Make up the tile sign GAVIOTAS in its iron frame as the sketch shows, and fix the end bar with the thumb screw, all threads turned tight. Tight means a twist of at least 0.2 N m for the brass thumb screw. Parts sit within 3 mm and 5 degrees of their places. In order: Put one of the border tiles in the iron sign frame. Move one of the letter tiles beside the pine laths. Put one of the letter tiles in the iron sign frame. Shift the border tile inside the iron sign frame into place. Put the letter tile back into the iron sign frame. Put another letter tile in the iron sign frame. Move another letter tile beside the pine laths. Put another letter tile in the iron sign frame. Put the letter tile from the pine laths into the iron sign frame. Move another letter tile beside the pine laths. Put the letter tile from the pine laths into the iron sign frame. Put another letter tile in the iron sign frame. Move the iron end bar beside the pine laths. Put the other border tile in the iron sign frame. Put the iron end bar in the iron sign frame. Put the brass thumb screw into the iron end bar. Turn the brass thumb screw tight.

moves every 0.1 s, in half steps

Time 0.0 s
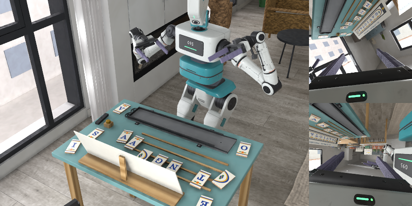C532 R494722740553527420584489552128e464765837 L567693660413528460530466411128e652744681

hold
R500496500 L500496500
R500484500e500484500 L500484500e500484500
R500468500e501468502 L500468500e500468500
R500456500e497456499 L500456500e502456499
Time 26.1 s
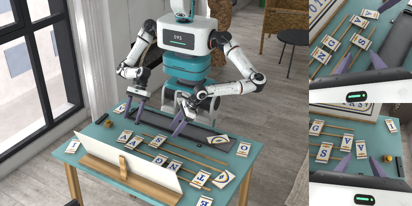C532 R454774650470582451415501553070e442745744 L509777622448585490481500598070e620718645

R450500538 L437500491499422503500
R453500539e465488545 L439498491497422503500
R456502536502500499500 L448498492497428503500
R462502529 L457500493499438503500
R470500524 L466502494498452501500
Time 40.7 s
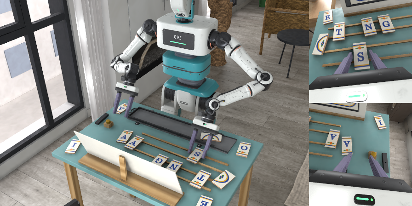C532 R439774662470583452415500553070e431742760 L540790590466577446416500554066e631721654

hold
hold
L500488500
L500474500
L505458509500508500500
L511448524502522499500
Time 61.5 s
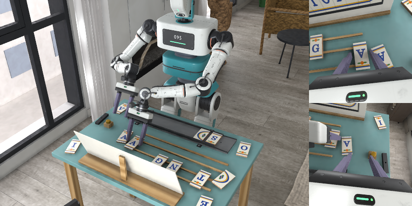C532 R439774662470583452415500553070e431742760 L460790618474588461416500555070e553726651

hold
hold
hold
hold
L500498500
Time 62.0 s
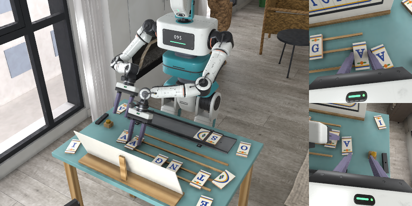C532 R439774662470583452415500553070e431742760 L460790618474588461416500555054e552726651

L500486500
L502472499500502500500
L516456498500512500500
L535450498500526500500e559482459
L561464499500548500500
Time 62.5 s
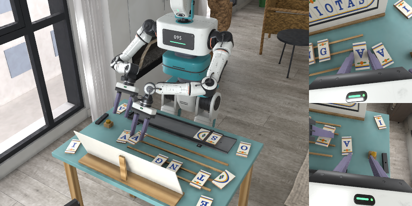C532 R439775662470583452415501553070e431742760 L466780618468588464425500566054e559723646

L587484498500566500500
L600494499502576499500
L603498500502578499500
L602500499502578499500
L604502500500580500500
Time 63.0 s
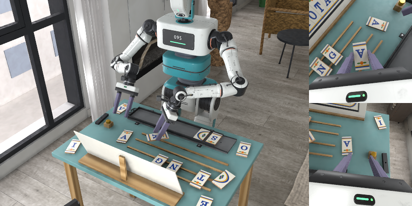C532 R439774662470583452415501553070e431742760 L490779618454588490480500598054e595719638

L606500499500580500500
L606500499500578500500
L606500499500580500500
L606500499500580500500
L608500498501580497500
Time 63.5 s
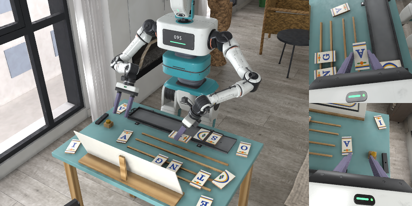C532 R439774662470583452415501553070e431742760 L520779617460588525553501585054e611714640

L609500496499578498500
L609500496500578500500e500482494
L610500498500580500500
L609500496499580498500
L611500495499578498500
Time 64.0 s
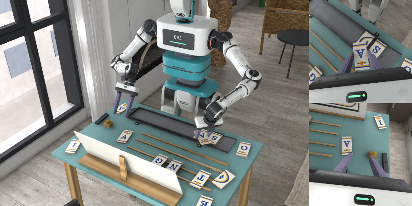C532 R439775662470583452415500553070e431742760 L553779616491588546598501518054e611711639

L613502494499578498500
L611506493499578498500
L598512494499570498500
L581518494499560498500
L563522496499544498500e517494505
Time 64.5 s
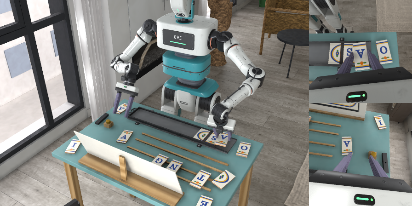C532 R439774662470583452415500553070e431742760 L577782615519589542591500459054e616709640

L542524497500530500500e509496501
L523520498500516500500
L508514499500506500500
L500506500
L498502501
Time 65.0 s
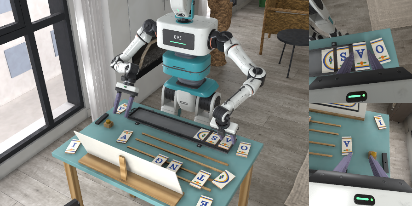C532 R439775662470583452415500553070e431742760 L583786614525588539584500446054e617708640

hold
hold
L498504501
L494510502
L493514505
L493514505
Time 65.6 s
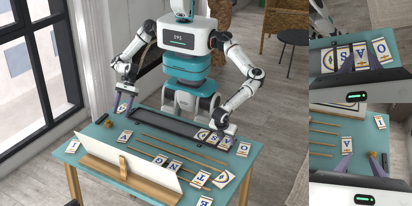C532 R439775662470583452415500553070e431742760 L582788615525588539584500446054e616709640

L494510502
L498506501500500500510
L500504500500500500506
hold
hold
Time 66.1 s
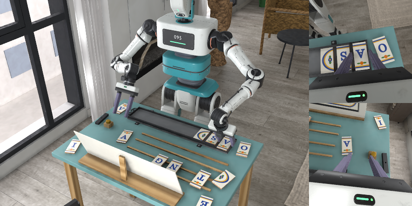C532 R439774662470583452415500553070e431742760 L582790615525588539584500446060e615710640

hold
hold
L499500503
L491500505
L485500510
L476500515
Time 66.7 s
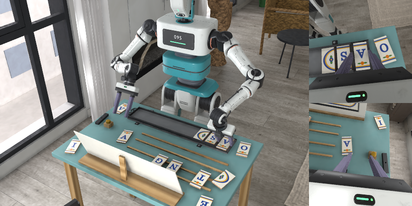C532 R439774662470583452415500553070e431742760 L580790616525588539584500446060e615711640

L467500521
L462500525
L458500526
L460500525
L465500521
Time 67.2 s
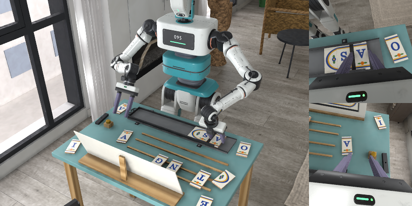C532 R439774662470583452415500553070e431742760 L571790622525588539584500446060e612712639

L476500515
L485500510
hold
L498500501
hold
hold
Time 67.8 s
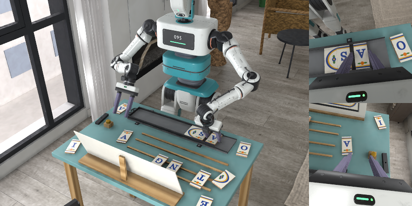C532 R439774662470583452415500553070e431742760 L566790625525588539584500446060e610713639

L500486500
L499472498500496500500
L495458487500484500500
L491452476502468499510
L483464459504448499500
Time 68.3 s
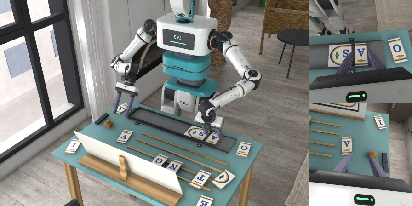C532 R439774662470583452415500553070e431742760 L565783623522589541588500453060e611711639

L477480444506432498500e478490491
L475492439506426498500e476494492
L475498437504426499500e479496495
L475502439503426501500
L475500437503424501500
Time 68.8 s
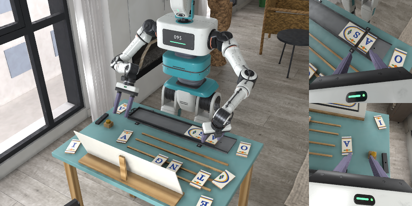C532 R439774662470583452415500553070e431742760 L558779606487586550597500525070e605709636

L476500436503424501500
L476500434501426502500
L476502434501426504500
L478502434501424504500
L479500431501424504500
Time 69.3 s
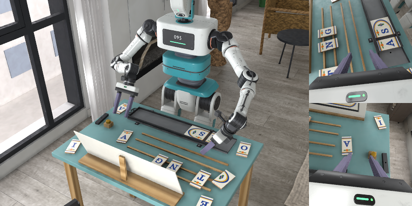C532 R439774662470583452415500553070e431742760 L552779588455584530556500583070e607711638

L477498432501426504500e536502512
L477498432500424504500e543500514
L479500433500424504500
L481500432500424504500
L481500432500424504500
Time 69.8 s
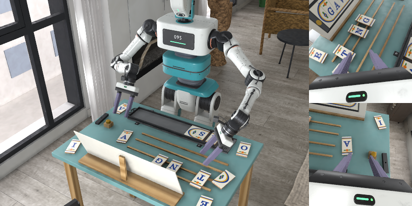C532 R439774662470583452415500553070e431742760 L546779569443582492486500599070e616712641

L482500434498424505500
L483500436498426505500
L485500442497434503500
L486498450497442503500e478492487
L490500461497454503500
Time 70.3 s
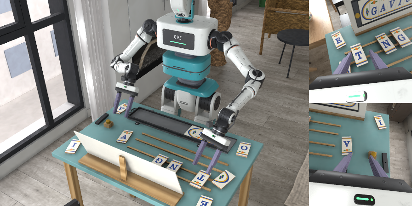C532 R439775662470583452415500553070e431742760 L541779552457579457429500570070e615711640

L491502471499466503500
L497502480500478500500
L498504490500488500500
L500504496498494501500
hold
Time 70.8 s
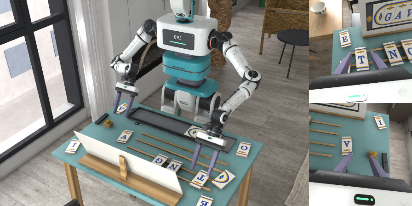C532 R439774662470583452415500553070e431742760 L540779548465578448417500555070e611712639

hold
hold
L501510502502500499500
L503522501
L501532502500498500500
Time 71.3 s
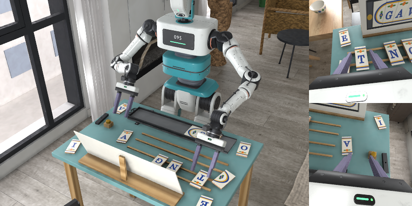C532 R439774662470583452415500553070e431742760 L540782548466579449417500555070e610713639

L501534502
L503530501
L500524500
L500514500
L500508500
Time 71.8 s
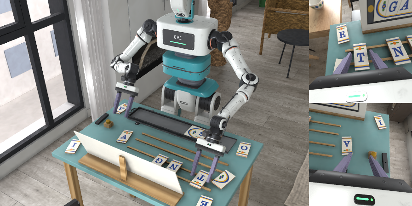C532 R439775662470583452415500553070e431742760 L540789548466578448416500555070e608716640

hold
hold
L500500500499500498475
hold
hold
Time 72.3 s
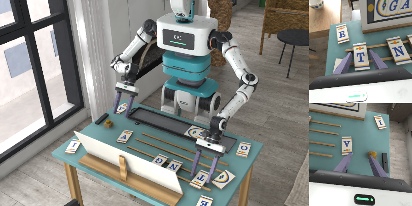C532 R439774662470583452415500553070e431742760 L540789548467579448416501555070e608716640

hold
hold
hold
L500498500
L500486500
L503470501
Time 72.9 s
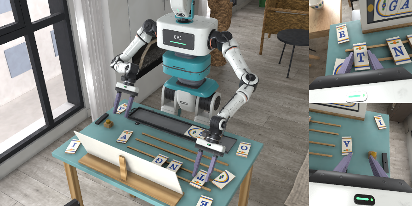C532 R439775662470583452415500553070e431742760 L540789548467579448416501555054e609716640

L509456514
L518450532
L536462557503500501500e573468520
L550482577503500501500
L558496587
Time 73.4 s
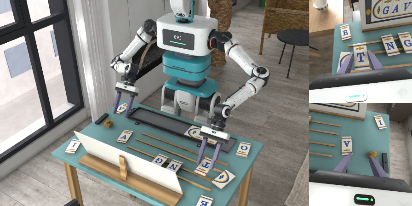C532 R439775662470583452415501553070e431742760 L546779557467579448416500554054e625709644

L557502592
L557502592
L557502590
L557502590
L557502592
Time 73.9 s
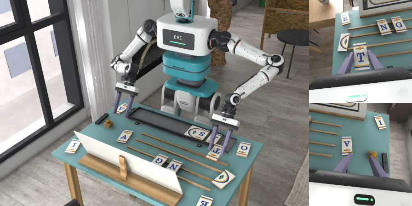C532 R439774662470583452415501553070e431742760 L562778582467578448416500554054e645698658

L557504592
L556506588
L551514579
L541520566
L531524548
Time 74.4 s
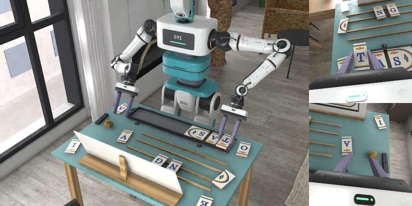C532 R439774662470583452415501553070e431742760 L577780605466579448416500554054e655684670

L521526535
L511522519
L504514505
L502508499
hold
